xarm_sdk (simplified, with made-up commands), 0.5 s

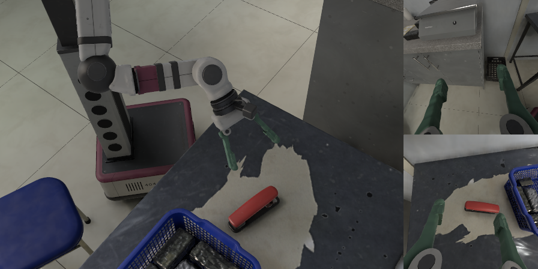R 353 -594 184, 37 -54 -75, -91 -39 -17, 100. L 529 233 241, 72 -46 -52, -51 -86 4, 100. Camera 234 -1150 1064, 1 58 -82, 99 -12 -8
right.set_servo_cartesian([352.6, -593.8, 184.4, -167.0, -39.5, -75.2])
right.set_gripper_position(850)
left.set_servo_cartesian([528.9, 233.2, 240.8, 175.7, -58.3, -27.2])
left.set_gripper_position(850)

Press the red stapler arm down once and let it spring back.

finish()
